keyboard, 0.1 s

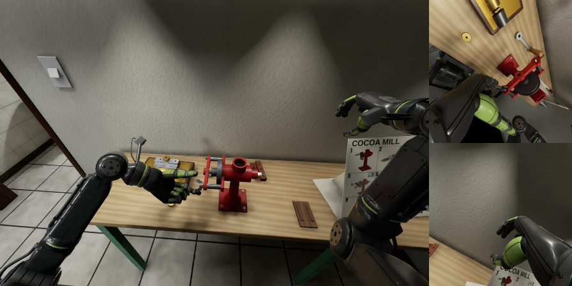R 365 256 398, 3 88 47, 6 -47 88, 46, tips 15 16 124, 24 77 126, 6 77 125, -10 40 66, -21 39 60. L -55 409 305, 100 -1 -7, -2 -99 -16, 73, tips 15 13 123, 15 -108 123, 6 -43 74, -10 -40 66, -22 -39 59. Base. Head 4 40. Camera 605, 0 64 77, 100 0 0

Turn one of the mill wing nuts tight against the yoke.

R> w1 L> d1 r10 w11 x1 index 0 1 0
